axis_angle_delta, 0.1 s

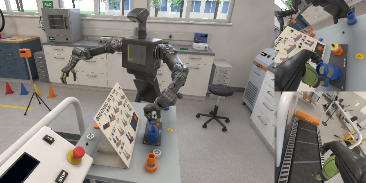R 455 -363 181, 1 3 -100, 99 -15 1, 64, tips 15 7 124, 24 86 126, 6 86 125, -10 41 66, -22 39 59. L 524 356 131, 1 -1 -100, 47 88 0, 42, tips 15 -18 124, 23 -74 125, 6 -75 125, -10 -42 56, -22 -42 51. Base. Camera 1289 674 692, -79 -44 -43, -50 87 3

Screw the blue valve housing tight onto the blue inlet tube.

right position: 0.0 -0.1 0.0; rotation: 0.98 0.06 0.17 0.1; gripper: 6.4; thumb: 0.0 0.0 0.0; index: 0.0 0.0 0.0; middle: 0.0 0.0 0.0; ring: 0.0 0.0 0.0; little: 0.0 0.0 0.0
left position: 0.0 -0.1 0.1; rotation: 0.03 0.02 -1.00 20.5; gripper: 2.8; thumb: 0.0 -0.8 -0.1; index: 0.0 0.4 -0.1; middle: 0.0 0.4 -0.1; ring: 0.0 0.0 0.0; little: 0.0 0.0 0.0
base: 0.0 0.0 0.0
